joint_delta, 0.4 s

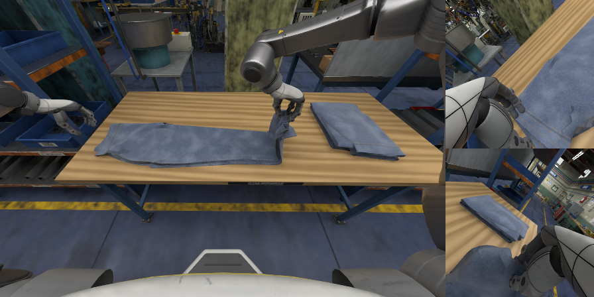R joints 112 47 -109 92 -88 106 -34, 586 -231 187, 0 -16 -99, 0 -99 16, 3, tips 16 36 135, 26 55 136, 7 56 136, -11 52 132. L joints 15 81 -3 103 86 -66 -2, 586 553 132, 0 0 -100, -94 34 0, 41, tips 14 -22 134, 25 -80 135, 7 -79 136, -11 -80 131. Torso joints 629. Base. Head 0 49. Camera 133 2 525, 66 0 -75, 0 -100 0

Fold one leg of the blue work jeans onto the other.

R560425434464568481505497t500505499i499498499m500499499r500500500 L500500500501500500501501t500500500i500500500m500500500r500500500 B500500500 E500500
